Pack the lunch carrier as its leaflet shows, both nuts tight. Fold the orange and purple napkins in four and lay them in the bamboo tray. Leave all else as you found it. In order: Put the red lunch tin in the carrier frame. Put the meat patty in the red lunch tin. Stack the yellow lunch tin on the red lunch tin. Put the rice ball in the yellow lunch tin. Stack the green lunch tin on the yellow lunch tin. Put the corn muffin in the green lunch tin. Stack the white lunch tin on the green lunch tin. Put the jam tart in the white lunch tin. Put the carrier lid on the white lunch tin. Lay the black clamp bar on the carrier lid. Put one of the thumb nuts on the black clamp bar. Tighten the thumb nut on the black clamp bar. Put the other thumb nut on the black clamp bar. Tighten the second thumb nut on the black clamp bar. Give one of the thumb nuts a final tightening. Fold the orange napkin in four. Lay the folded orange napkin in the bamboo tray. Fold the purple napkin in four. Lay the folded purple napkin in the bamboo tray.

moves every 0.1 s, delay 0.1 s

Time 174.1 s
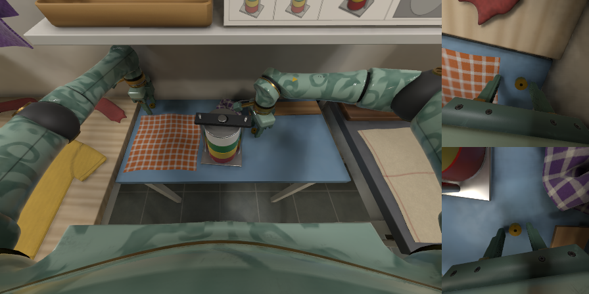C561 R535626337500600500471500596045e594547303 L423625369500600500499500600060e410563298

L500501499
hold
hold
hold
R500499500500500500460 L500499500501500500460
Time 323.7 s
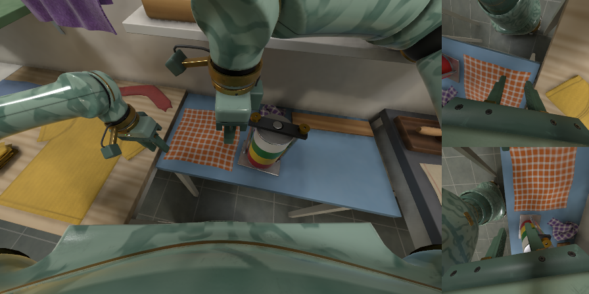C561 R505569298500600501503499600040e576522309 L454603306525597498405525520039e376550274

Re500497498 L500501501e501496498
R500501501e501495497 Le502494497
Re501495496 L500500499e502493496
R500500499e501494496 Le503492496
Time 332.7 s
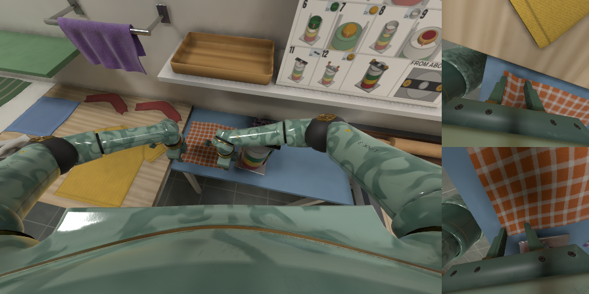C561 R508666316508600498525500597034e566576302 L452666328500600500509500600034e401578287

R501501500500500500497 L500502499500500500497
hold
R500501500500500500497 L500502498500500500497
hold
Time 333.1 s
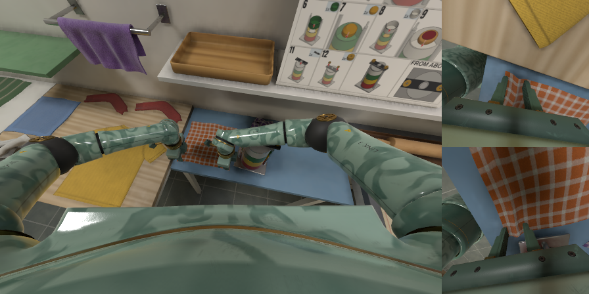C561 R508666316508600498525500597031e566576302 L452666328500600500509500600031e402578287

R500501499500500500497 L499502499499500500497
hold
R501501500500500500497 L500502499500500501497
hold
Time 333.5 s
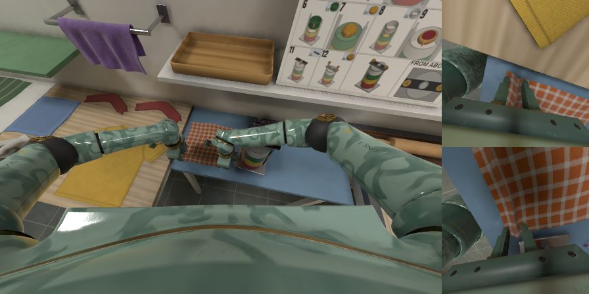C561 R508666316508600498525500597023e566576302 L452666328500600500509500600023e401578287

R500501500500500499497 L500502499500500500497
hold
R501501500500500500497 L499502499499500500497
hold
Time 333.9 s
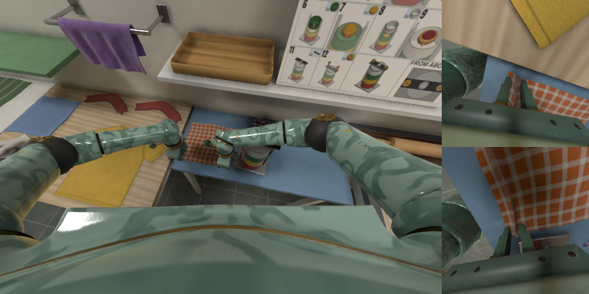C561 R508666316508600498525500597017e565576303 L452666328500600500509500600017e402578287

R501501500500500500497 L500502499500501500497
hold
R500501499500500500497 L499502499500500500497
hold
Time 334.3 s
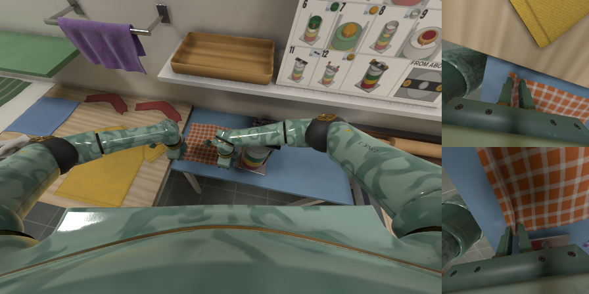C561 R508666316508600498525500597011e566576302 L453666328500600500509500600011e402578287

R501501500500500499497 L499502499499500500497
hold
R500501500500500500497 L499502500500500501497
hold
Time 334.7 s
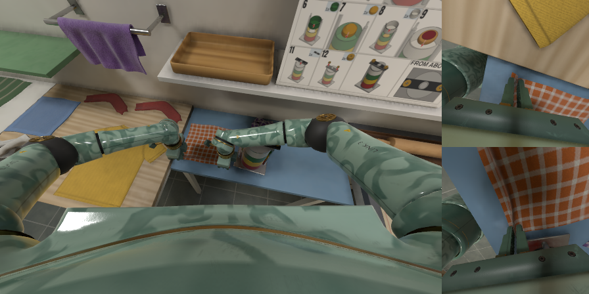C561 R508666316508600498525500597002e566576302 L452666328500600500509500600002e401578287

hold
hold
R501498499500500499497e501502498 L500500499500500500497
R501495499 L500496498
R500491498501500498500 L499492498500501500500
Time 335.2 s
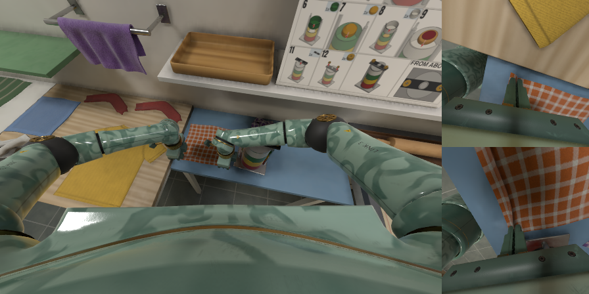C561 R508666316508600498525500597002e566577302 L452666328500600500509500600002e402578287

R500488498502499498500 L499488498
R500487498501499498500 L499487498
R500487498501499498500 L499486498500501500500
R500484496501499497500 L500483497
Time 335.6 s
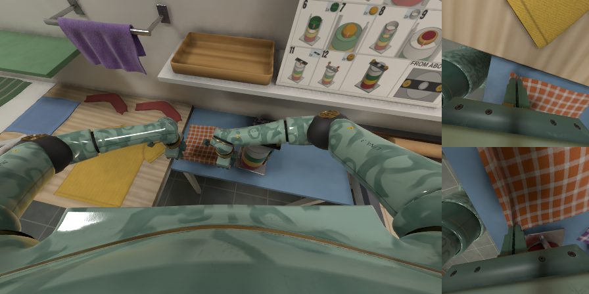C561 R508661316511599500524498597002e566574304 L452662327500600500510500599002e399576287

R499480495502499498500 L499480495500501500500
R499478494502499498500 L499478495499502500500
R500478494502499498500 L499477495
R500478494502500498500 L500478495500501500500
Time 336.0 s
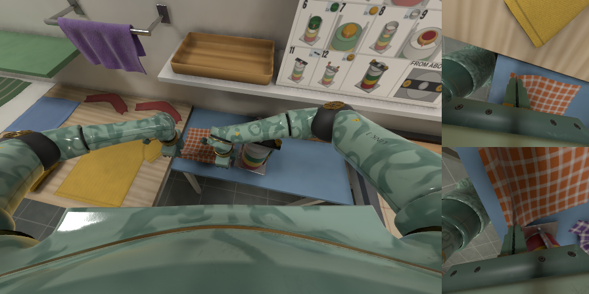C561 R508653314514599503522494597002e567569306 L452653326500600500512500599002e396572287

R499477495502500498500 L499478495500502500500
R499476495 L499477494
R499475494499499500500 L499475495500502499500
R499475494498500500500 L500475495500502498500
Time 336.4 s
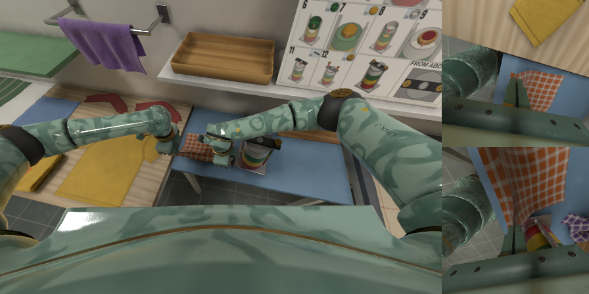C561 R508643311516599506521491597002e567563309 L452643323501600500514500599002e392567287

R499475495498500500500 L500475495499502498500
R500475495498500500500 L499475495499502498500
R500475495498500501500 L499475495499501498500
R499475495498500501500 L500475496499501498500
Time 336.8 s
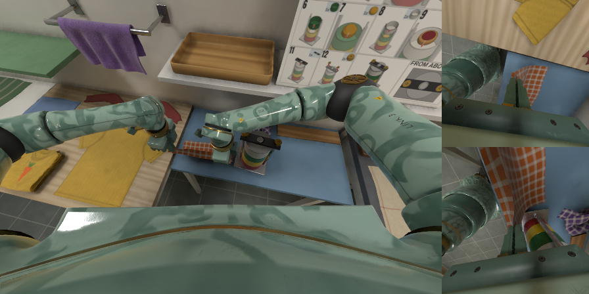C561 R507631309515599503521494598002e568556311 L451632321504600499517500598002e388561286

R499475495498500500500 L499476496499502498500
R500479496498500501500 L499479496
R500483497 L499483497500501499500
R500485497499500502500 L500485498500501499500
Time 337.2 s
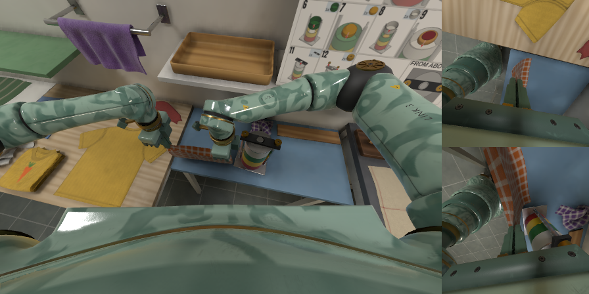C561 R507621307514599501521497598002e570550312 L451621320507600499519500598002e385556285

R500485498499500502500 L500485498
R500485497499500502500e506497500 L500485498500501499500
R500486497499500502500 L500486498
R500488498 L500488498
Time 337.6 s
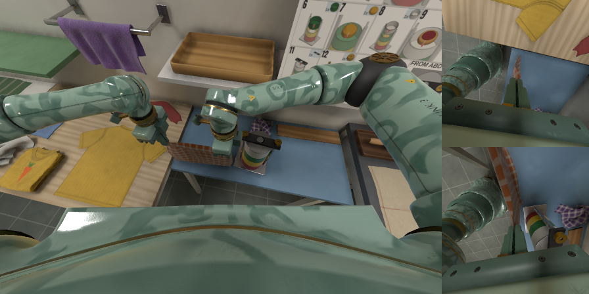C561 R507615307511599499521498598002e572547312 L451615319508600499520500598002e383553285

R500491499499500501500 L500492498
L500496499
hold
hold
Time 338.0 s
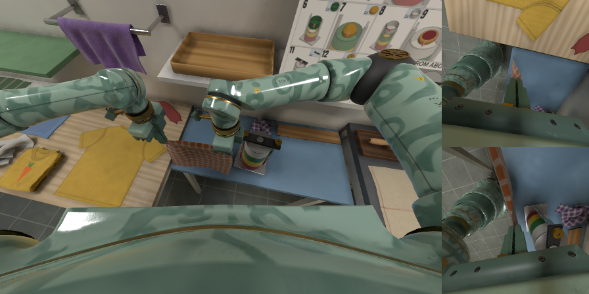C561 R507610306509600498521500598002e574546312 L451611318509600499521500598002e382551285

hold
hold
hold
hold
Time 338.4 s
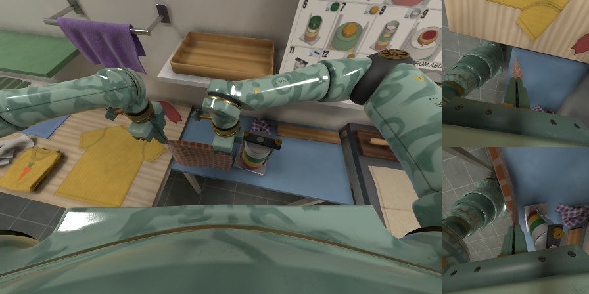C561 R507610306509600498521500598002e574546312 L451611318509600498521500598002e382551285

hold
hold
hold
hold
